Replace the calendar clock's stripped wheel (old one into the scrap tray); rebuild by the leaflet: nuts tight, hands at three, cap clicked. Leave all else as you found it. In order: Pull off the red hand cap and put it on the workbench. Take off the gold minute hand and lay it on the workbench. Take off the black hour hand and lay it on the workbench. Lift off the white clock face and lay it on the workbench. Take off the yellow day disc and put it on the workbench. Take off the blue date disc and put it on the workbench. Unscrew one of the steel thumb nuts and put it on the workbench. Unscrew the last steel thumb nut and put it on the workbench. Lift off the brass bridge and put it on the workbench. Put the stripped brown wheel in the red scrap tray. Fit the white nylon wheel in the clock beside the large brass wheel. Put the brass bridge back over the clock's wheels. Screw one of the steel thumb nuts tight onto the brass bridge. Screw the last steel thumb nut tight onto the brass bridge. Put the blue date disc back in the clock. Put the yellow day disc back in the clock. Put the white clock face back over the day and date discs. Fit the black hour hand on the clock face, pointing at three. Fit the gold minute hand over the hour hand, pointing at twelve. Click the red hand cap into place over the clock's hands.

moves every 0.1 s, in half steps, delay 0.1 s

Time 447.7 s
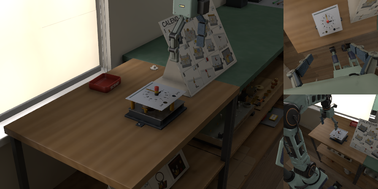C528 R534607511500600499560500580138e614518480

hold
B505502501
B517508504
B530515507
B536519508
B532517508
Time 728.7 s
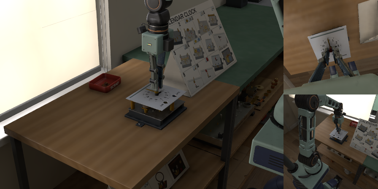C528 R512642532500600500558500581014e576525493

hold
R502506500
R502510500
R500514500
R500518500
hold
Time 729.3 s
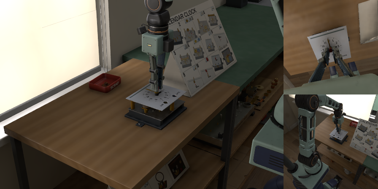C528 R512643532500600500558501581014e576525494

hold
R502512500
R502506500
R502502500
R502496500
hold
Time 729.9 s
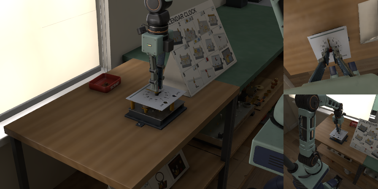C528 R512643532500600500558501581014e576525494

hold
R502496500500498500516
hold
hold
hold
hold
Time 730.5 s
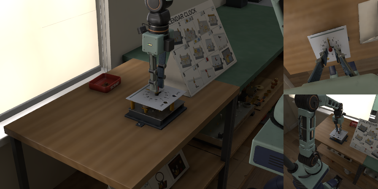C528 R513642532500600500558501582030e576525494

hold
R500488498
R500472498500500500540
R500448500500500500540
R504430499500500500540
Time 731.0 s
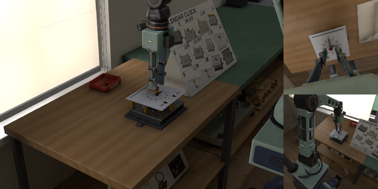C528 R512638532500600500558501582036e578524493

R518418488500500500540
R535416475500500498540
R549434464500500498540
R556458458500502500540
R547478466500500500540
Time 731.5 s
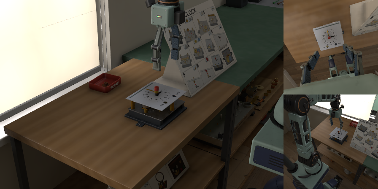C528 R521618526500600500558500582104e591519486

R530490479500500498527
R512498491
hold
hold
R500500500
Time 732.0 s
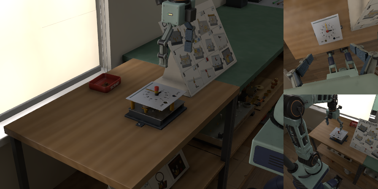C528 R526616522500600500558500581138e600518481

hold
hold
hold
hold
hold
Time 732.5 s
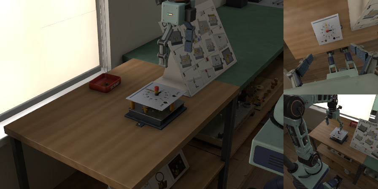C528 R526616522500600500558500581138e600518482

hold
hold
hold
hold
hold
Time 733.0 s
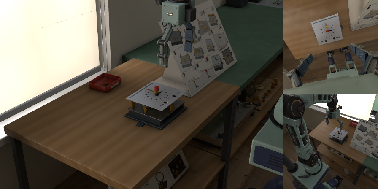C528 R526616522500600500558500581138e600518482

done
